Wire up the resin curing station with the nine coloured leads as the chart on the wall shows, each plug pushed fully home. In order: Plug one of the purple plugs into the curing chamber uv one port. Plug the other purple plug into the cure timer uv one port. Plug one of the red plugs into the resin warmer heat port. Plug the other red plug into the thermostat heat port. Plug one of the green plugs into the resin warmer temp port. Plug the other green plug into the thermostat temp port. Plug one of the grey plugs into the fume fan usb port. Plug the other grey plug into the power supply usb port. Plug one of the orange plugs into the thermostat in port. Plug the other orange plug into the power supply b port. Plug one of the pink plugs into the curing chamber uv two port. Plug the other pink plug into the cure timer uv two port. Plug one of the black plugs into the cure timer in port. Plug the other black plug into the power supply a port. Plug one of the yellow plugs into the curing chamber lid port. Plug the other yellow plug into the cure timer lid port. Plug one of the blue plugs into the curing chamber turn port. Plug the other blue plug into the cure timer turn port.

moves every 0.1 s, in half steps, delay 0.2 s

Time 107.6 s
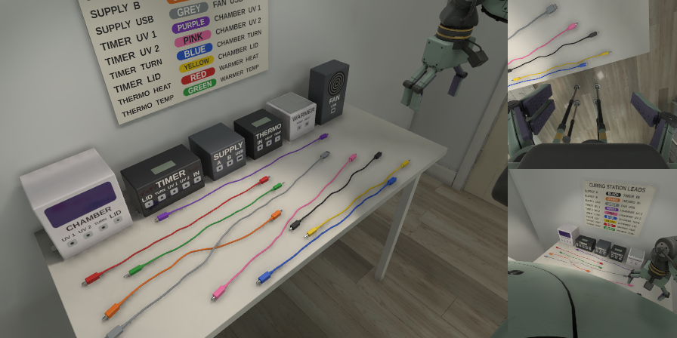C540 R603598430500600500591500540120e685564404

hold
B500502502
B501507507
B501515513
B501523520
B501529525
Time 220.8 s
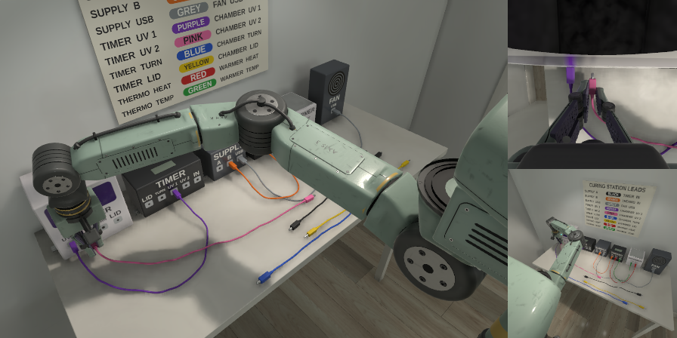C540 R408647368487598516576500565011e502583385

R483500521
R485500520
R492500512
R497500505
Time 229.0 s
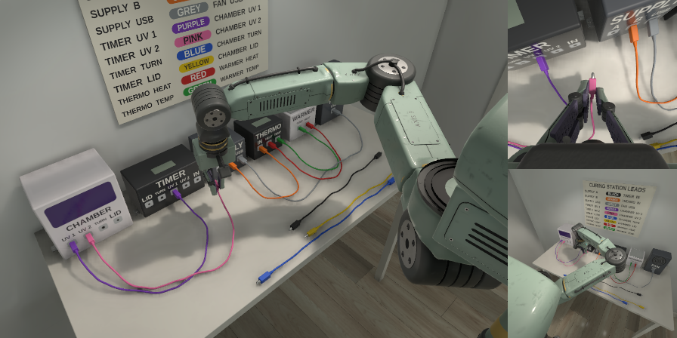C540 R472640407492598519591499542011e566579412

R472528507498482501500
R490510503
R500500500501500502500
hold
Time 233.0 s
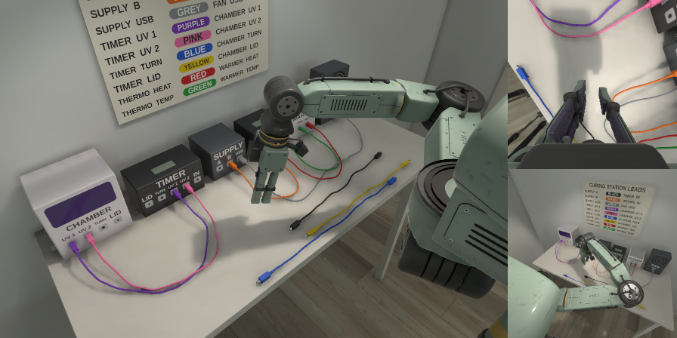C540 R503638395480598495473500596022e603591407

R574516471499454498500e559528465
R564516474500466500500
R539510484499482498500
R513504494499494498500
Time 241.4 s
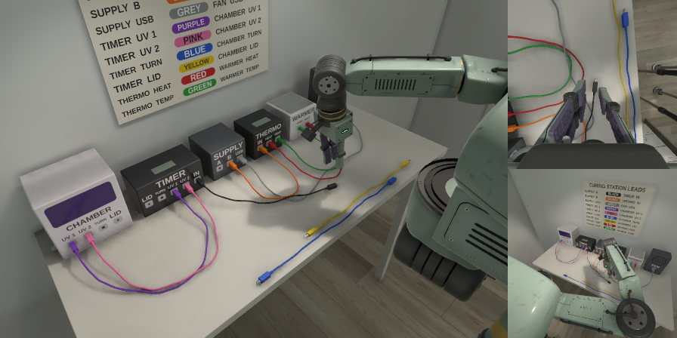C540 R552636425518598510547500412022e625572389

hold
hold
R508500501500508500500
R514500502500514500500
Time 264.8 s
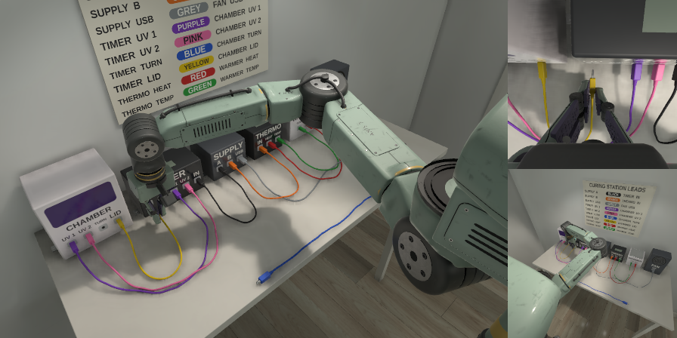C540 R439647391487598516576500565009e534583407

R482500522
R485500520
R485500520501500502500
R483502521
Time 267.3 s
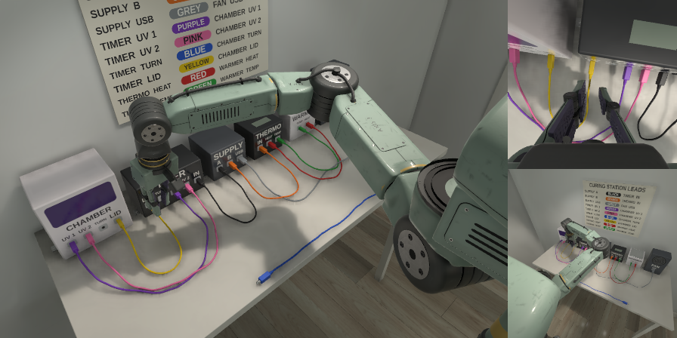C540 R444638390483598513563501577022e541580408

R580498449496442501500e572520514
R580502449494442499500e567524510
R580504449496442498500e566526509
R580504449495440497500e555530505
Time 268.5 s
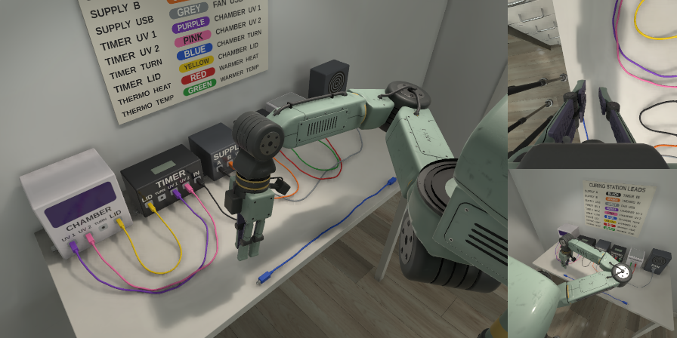C540 R495640357487597481446509584022e580594413

hold
hold
R500500500499500498500
R507514505
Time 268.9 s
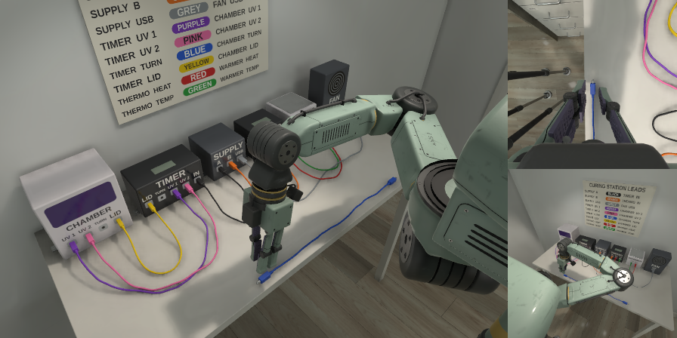C540 R501642353490597480437509577022e583596413

R517538512499498498500
R520554512
R516554508500498500500
R508544504e513518494
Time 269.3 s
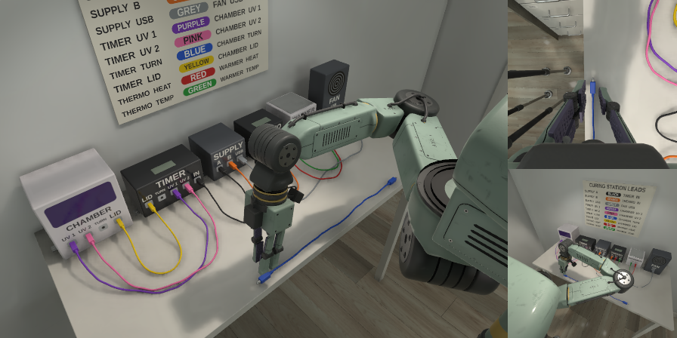C540 R503645354491597479436511576022e586599412

R503530500e506506498
R500520500
R500508500
hold
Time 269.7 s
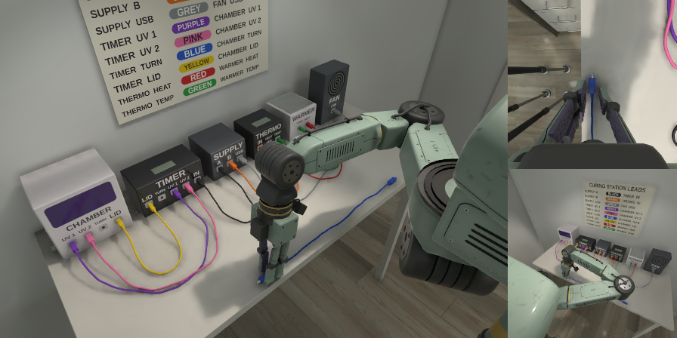C540 R505655355491597478436511576022e589604411

hold
R502506499499500498478
hold
hold
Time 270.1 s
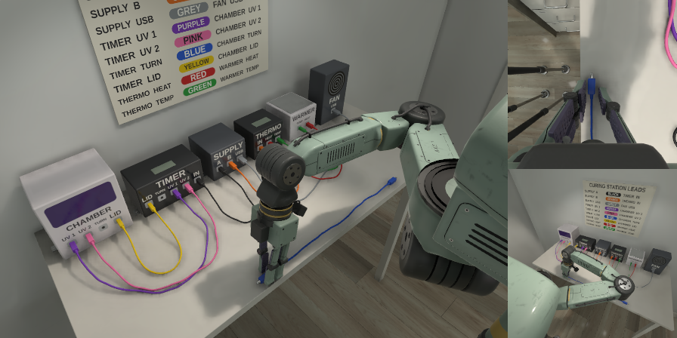C540 R505655355491597479436510576022e590604411

hold
hold
hold
hold
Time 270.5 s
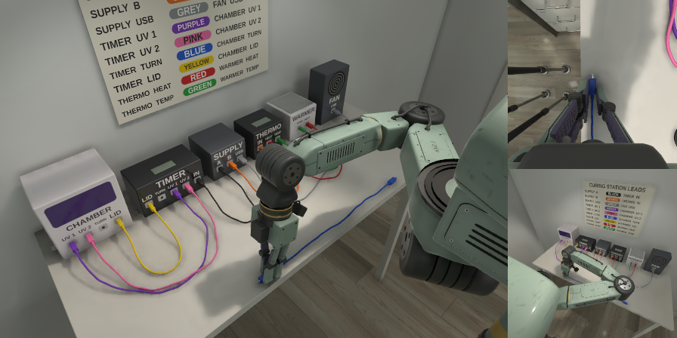C540 R505655355491597479436511576012e590604411

hold
R497488502500502500500
R490462503500504500500
R468442505501516502500
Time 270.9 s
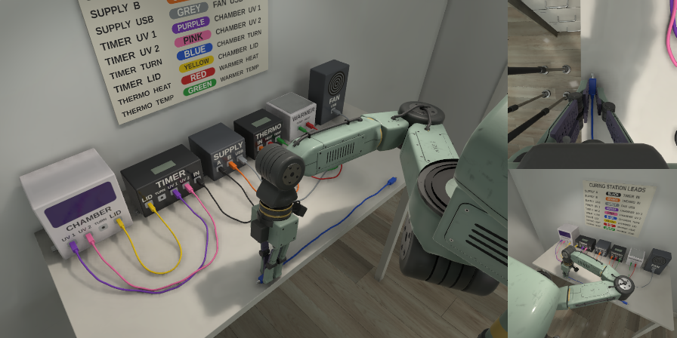C540 R505655355491597478436511576011e590604411

R436436513501534502500
R410446518503546500500e420446512
R394462521504554502500e412444509
R390476519505558503500e410450503
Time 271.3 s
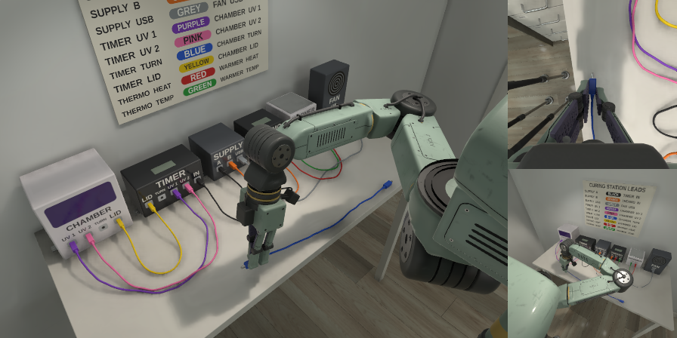C540 R498645356488597481446510583011e583598413

R388482520505558503500e409462498
R385488520504558502500e404464492
R387494519504558502500e403466485
R390498519504558502500e403470478
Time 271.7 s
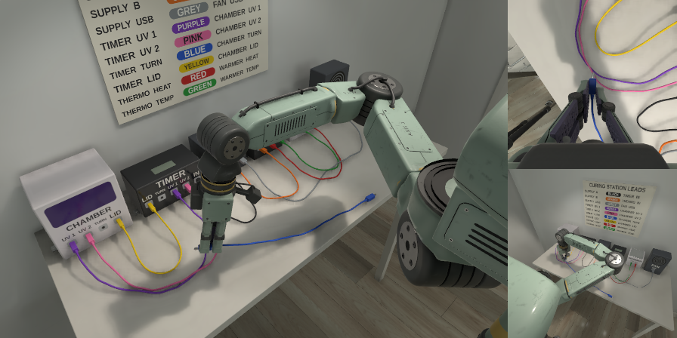C540 R472639361481598491489507599011e563588414

R388502520504560502500e401476472
R388506520506560501500e399482466
R387508521506558501500e398486459
R391514521506556501500
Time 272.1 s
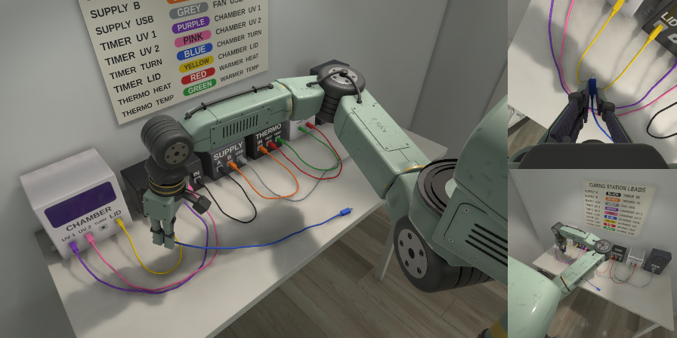C540 R448638365480598502532504595011e542582409

R393522519506556501500
R403532519504548499500
R425540522503534500500
R453536517501522502500e460514473
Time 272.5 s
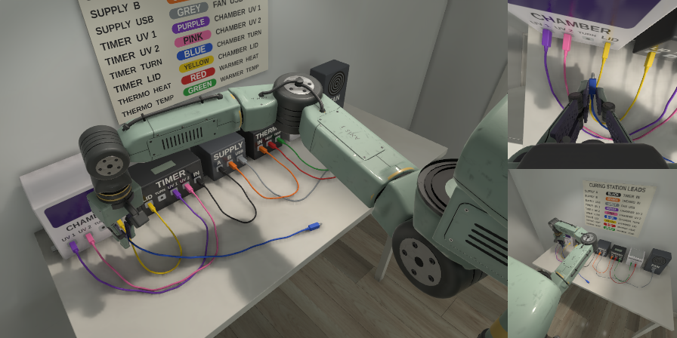C540 R425642369485598512567501574011e520581399

R480520511e487504490
R495504504
R501500502501500502500
hold
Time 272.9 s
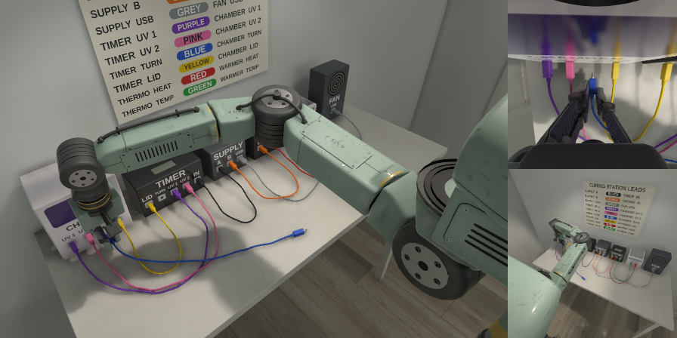C540 R417648372487598515576500565011e510584392

hold
R490500510
R481498521
R479500522
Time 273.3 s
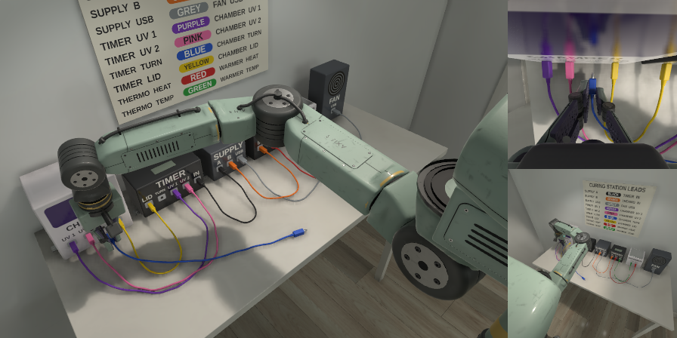C540 R417648372486598516576500565011e510584393

R484500518503500500500
R485500517
R483502521502500503500
R485502520
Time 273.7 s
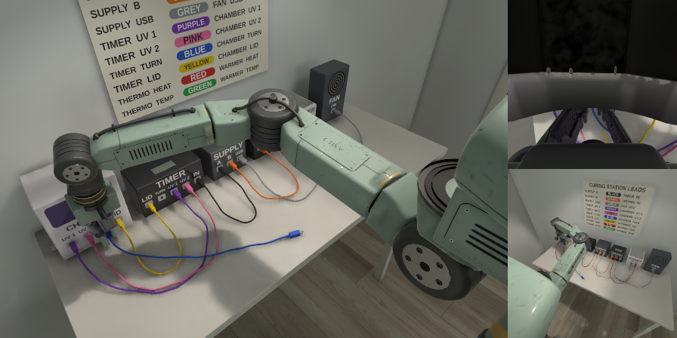C540 R413647375487598516576499565011e508585391

R488502514
R497502505502500503500
R502500499
R503500498501500502500
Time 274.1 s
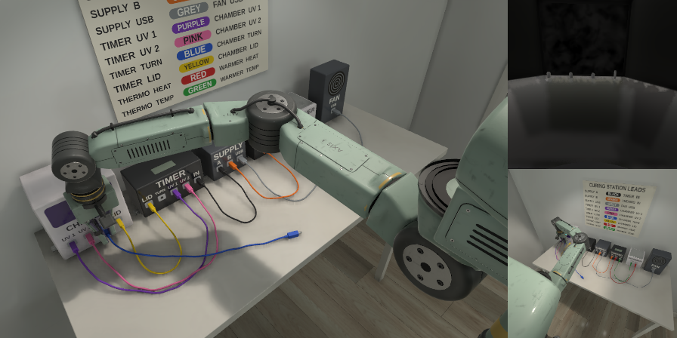C540 R412647377488598515576499565011e507586390

hold
hold
R502500499500500500511
hold
hold
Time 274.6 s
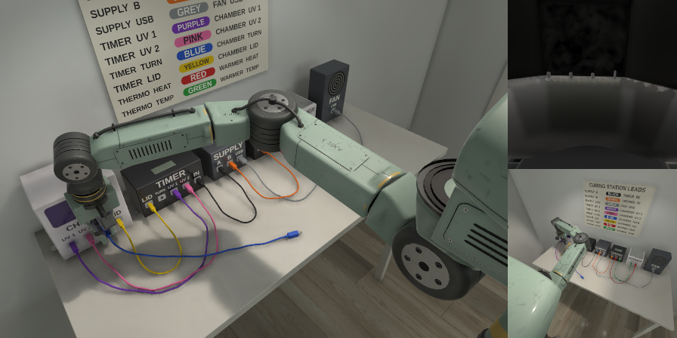C540 R412647377487598516576500565011e508586391

hold
hold
hold
R502490499
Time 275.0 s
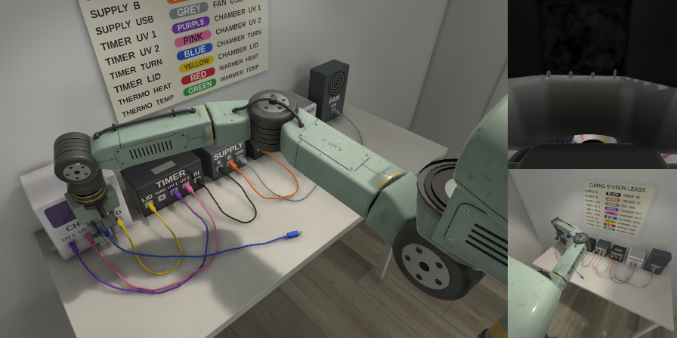C540 R413647376486598516576500565022e508586391

R500472497e499478496
R523460497500510500500
R564460497500526500500
R601470504500540500500
R616480507499546498500e580470546
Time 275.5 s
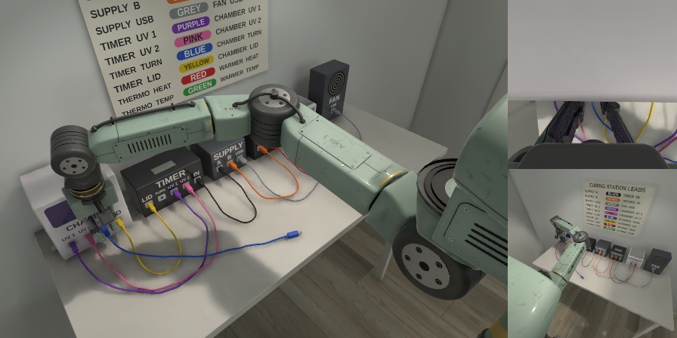C540 R414642376487598516578500563022e509582391

R624488508499550498500e584466541
R628492510499554498500e586470537
R628494510499556498500e587476533
R626494510498554497500e588478527
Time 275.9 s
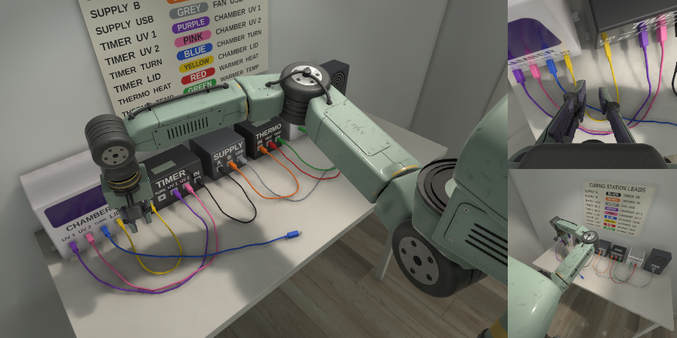C540 R438637377492598520594500535022e525575401

R628496510498556497500e592478522
R627496509499556498500
R626498510499556498500
R627498509499556498500e602482506
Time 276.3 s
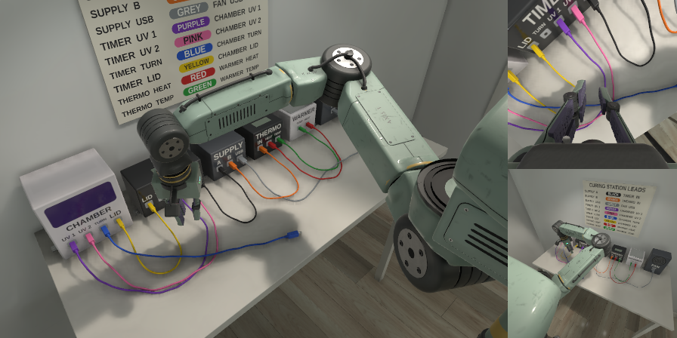C540 R465636379500598521600501496022e545570407

R627498509499556496500e604480499
R628500510499556496500e611484491
R626502510499554498500e617488483
R624502511499552498500e624490475
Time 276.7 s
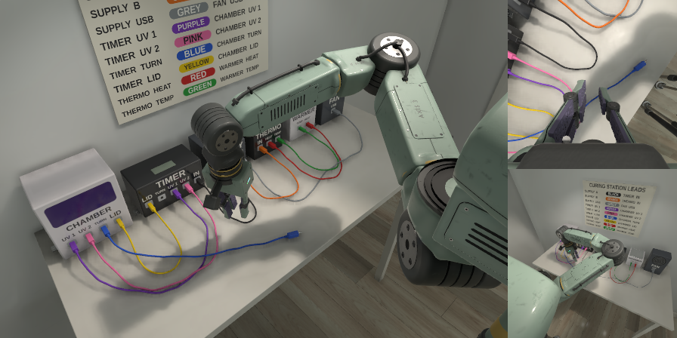C540 R492636381508598519590501456022e567566409

R620502509499546498500
R602504506499532498500
R571504505499518498500
R532502502
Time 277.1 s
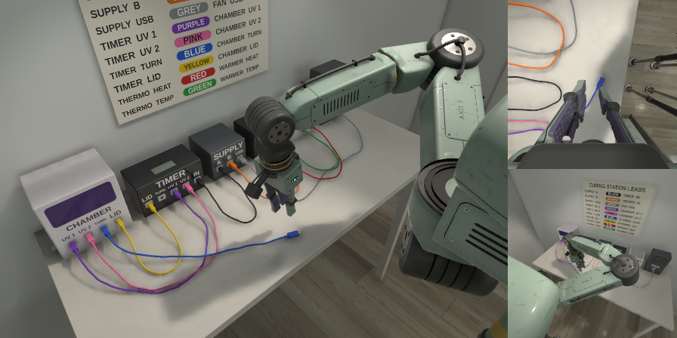C540 R518636383515598514568501427022e594564404

hold
R500500500
hold
R492512496500502500507
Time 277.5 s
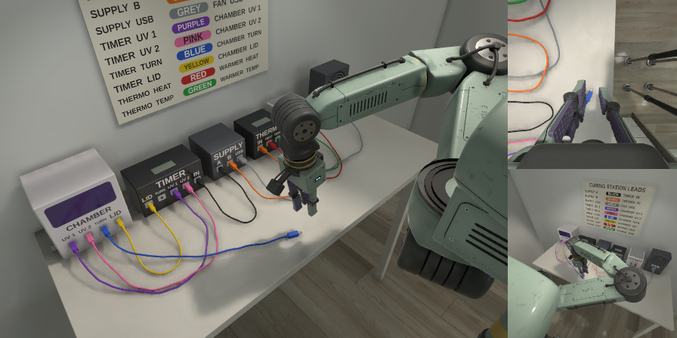C540 R527636384516598513562500422022e604566400

R473534488500504500500
R461550483500506500500
R457554481
R465552485500504500500e437486514
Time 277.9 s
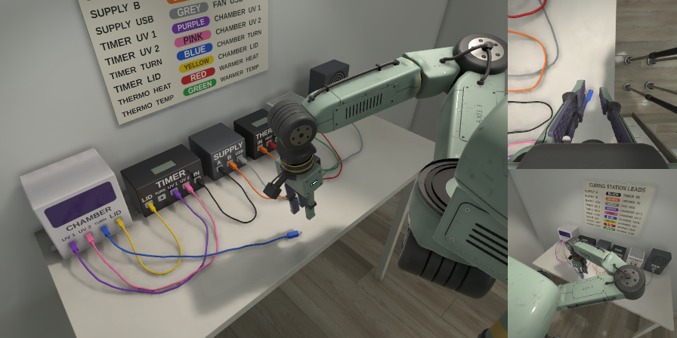C540 R525640383516598512561500421027e600566402

R478550489e443438489
R491540495e456420474
R499528498e473440476
R501518502e485466484
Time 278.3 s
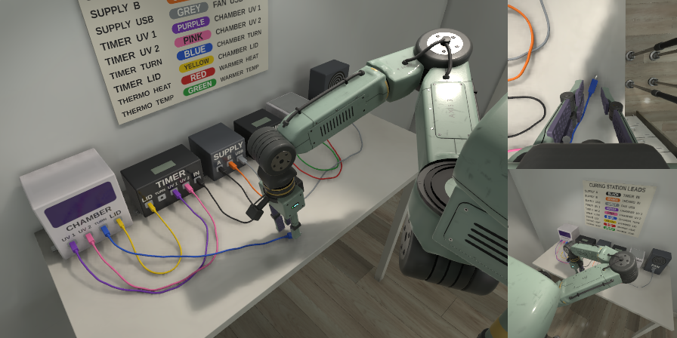C540 R518650380518598512559499419029e586562405

hold
hold
R502506499500500500471
hold
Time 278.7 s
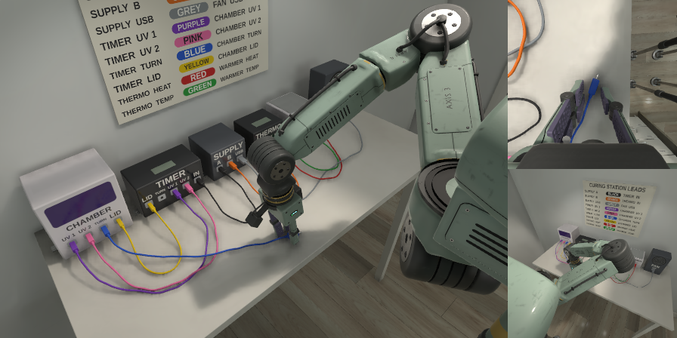C540 R517655380517598512559500419029e581553401

hold
hold
hold
R503504498
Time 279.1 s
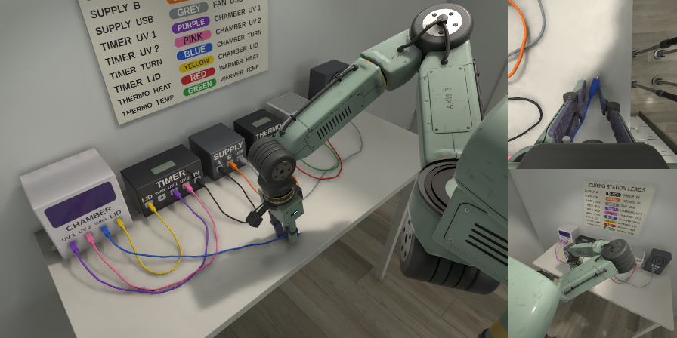C540 R517655380516598513558501419019e582553401

hold
hold
R502498499
R497474500499496498500e513518507
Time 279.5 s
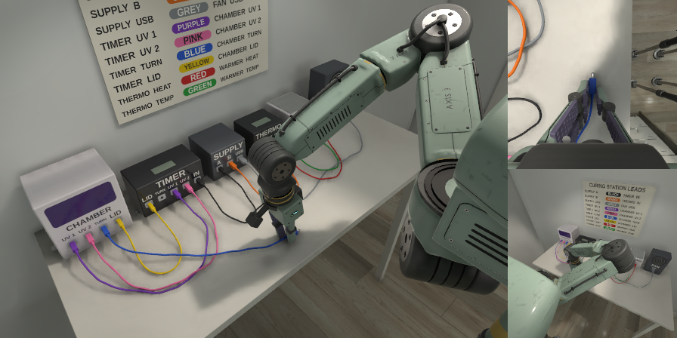C540 R517655380516598513558501419011e582553401

R484448502499490498500e521536517
R459436510499472498500e501560530
R431442517500454500500e471580541
R415456519502444499500e444574539
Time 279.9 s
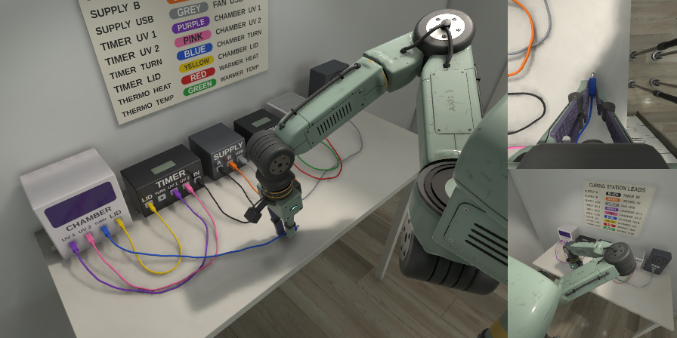C540 R516650380516598513561500421011e584557402

R412470521502442499500
R411480520500440500500
R413486519501442502500
R413492519501440502500
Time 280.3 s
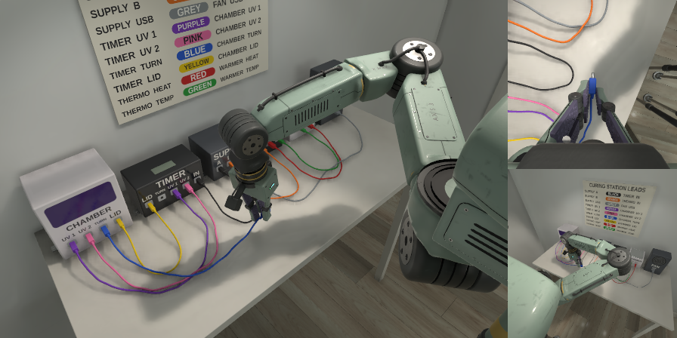C540 R500640383511598518586499449011e575570409

R415496519501440502500
R414500520501440502500e450514502
R414502520501442502500e453510499
R415506519498442501500
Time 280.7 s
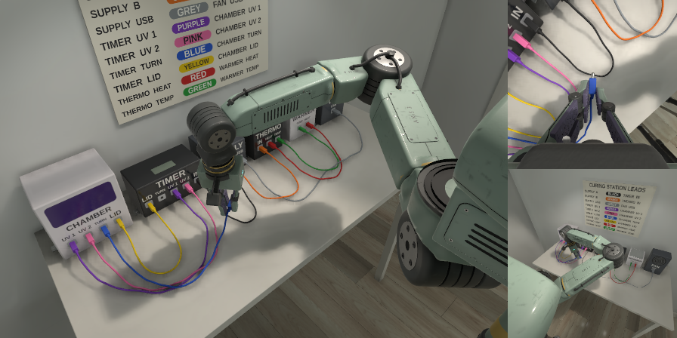C540 R481638387503598521600499490011e562573411

R417510521498442501500
R412516521500442503500
R415524522501442502500e453528496
R428534522501452502500e458528495
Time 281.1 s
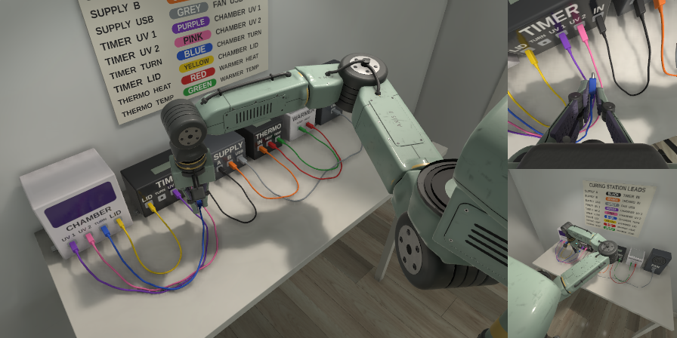C540 R463639391495598519594499533011e551577410

R445540521501466502500e469526497
R468528515500484503500
R489510506500494503500
hold
